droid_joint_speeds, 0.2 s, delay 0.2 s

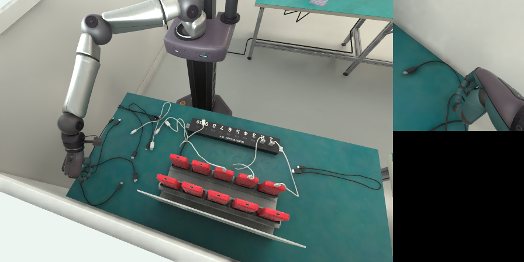R joints 51 89 64 56 -72 27 -2, 738 -240 37, 8 2 -100, 100 3 8, 0, tips 18 38 106, 20 48 107, 7 45 63, -10 43 56, -22 42 51. Torso joints 742. Base. Camera 767 271 754, -42 -18 -89, -29 96 -6

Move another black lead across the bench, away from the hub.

[-0.01, 0.01, 0.01, -0.03, 0.02, 0.01, -0.03, 1.00, 0.000, 0.000, 0.000, 0.000, 0.000, 0.000, 0.000, 0.000, 0.000, 0.000, 0.000, 0.000, 0.000, 0.000, 0.000, 0.000, 0.000, 0.000, 0.00]
